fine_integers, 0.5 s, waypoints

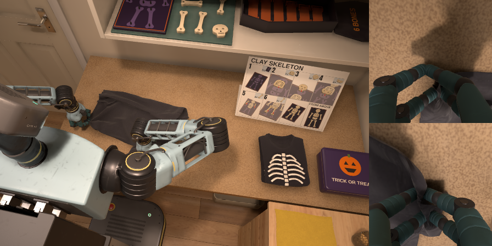R 311 -139 43, 0 0 -100, -100 6 1, 0, tips 19 -20 129, 19 -4 127, -19 4 127, -19 -11 128. L 398 200 39, 0 0 -100, 100 -6 0, 0, tips 18 -2 129, 19 -11 130, -19 3 128, -19 19 129. Base. Camera -107 -388 1164, 47 9 -88, 19 -98 0
31078,-13940,4262,21507,-22881,-92,0,1867,-1986,12891,1857,-412,12744,-1857,411,12688,-1857,-1082,12775,39798,20024,3858,22918,21478,-25,0,1838,-173,12896,1857,-1077,13009,-1857,338,12768,-1857,1929,12936,0,0,0

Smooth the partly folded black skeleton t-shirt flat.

28700,-14179,5622,21833,-22568,-103,0,1862,736,11576,1857,-3658,9809,-1857,-2623,10319,-1857,2201,10534,35023,22092,4779,22599,21804,-21,54,1843,-2689,10947,1857,2908,9942,-1857,3531,9769,-1857,-1919,10540,2,0,0
